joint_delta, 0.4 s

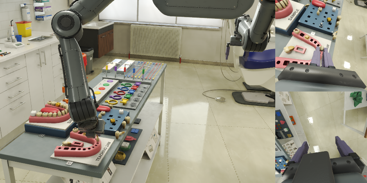R joints 32 -2 -3 69 2 -101 2, 605 -213 305, 0 0 -100, 0 -100 0, 94. L joints -47 38 -66 67 73 5 -114, -73 376 94, 70 11 -70, 15 -99 -1, 13. Torso joints 787. Base. Camera -1032 -28 690, 91 22 -37, 24 -97 3

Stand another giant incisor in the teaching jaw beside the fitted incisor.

L517488501480473480478497
